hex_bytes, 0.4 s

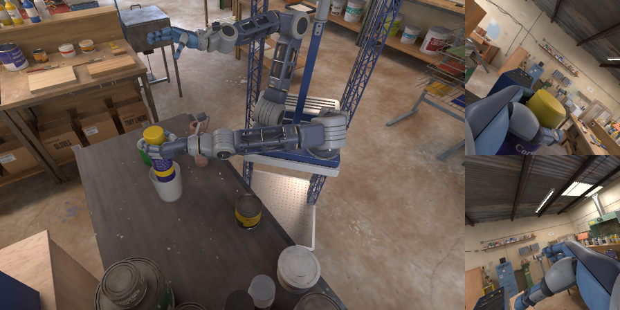R -208 343 776, -56 16 -81, -79 -39 46, 81, tips 13 -10 103, 18 89 104, 3 90 105, -11 90 102. L -240 528 568, -83 1 56, 56 0 83, 50, tips 11 -7 104, 17 -70 105, 3 -69 105, -11 -71 102. Camera 803, 0 73 69, 100 0 0

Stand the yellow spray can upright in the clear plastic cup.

8008008008008008000008008008008008008008008008008008008004AB7FF806800800800900800800800800800800800800800800800800
